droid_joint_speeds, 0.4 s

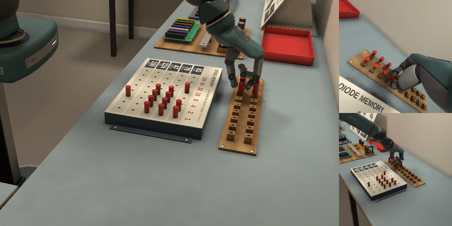R joints 9 33 93 17 0, 690 -90 45, 0 0 -100, 99 -17 0, 5, tips 15 32 124, 16 62 126, 6 44 74. Torso joints 485. Camera 631 -936 447, -11 86 -51, 99 15 4

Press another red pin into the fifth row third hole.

[0.00, 0.00, 0.00, 0.00, 0.00, 1.00, 0.001, 0.013, 0.000, 0.000, -0.015, 0.000, 0.000, 0.000, 0.000, 0.000]
